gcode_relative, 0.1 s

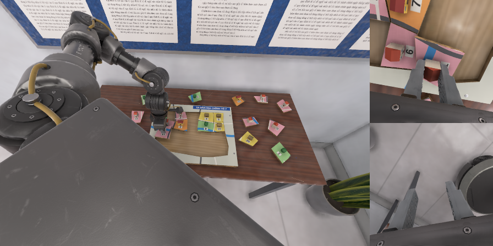R 400 -498 882, 0 0 -100, -100 6 0, 44. L 331 372 819, 0 0 -100, -81 -59 0, 21. Base. Head 40 57. Camera 104 44 1469, 41 35 -84, 64 -77 0

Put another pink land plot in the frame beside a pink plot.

T2 G91 G1 X-1.2 Y-0.2 Z-5.2 A0.0 B0.0 C0.0 S13.4
